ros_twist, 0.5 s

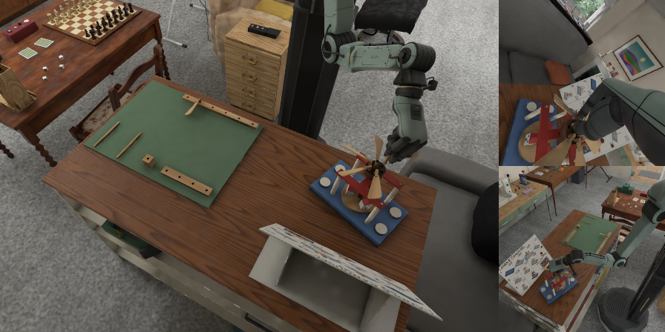R 575 373 1137, 25 -17 -95, 84 52 12, 0, tips 20 44 149, 22 65 151, 8 54 75, -13 51 67. Base. Camera 1226 194 1851, -53 -20 -82, -38 92 2

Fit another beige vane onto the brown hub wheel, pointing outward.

twist: {linear: {x: 0.000, y: 0.002, z: -0.011}, angular: {x: 0.00, y: 0.00, z: 0.00}}
gripper: {position: 0.000}
thumb: {thumb_x: 0.000, thumb_y: 0.000, thumb_z: 0.000}
index: {index_x: 0.000, index_y: 0.000, index_z: 0.000}
middle: {middle_x: 0.000, middle_y: 0.000, middle_z: 0.000}
ring: {ring_x: 0.000, ring_y: 0.000, ring_z: 0.000}
cmd_vel: {linear: {x: 0.000, y: 0.000}, angular: {z: 0.000}}
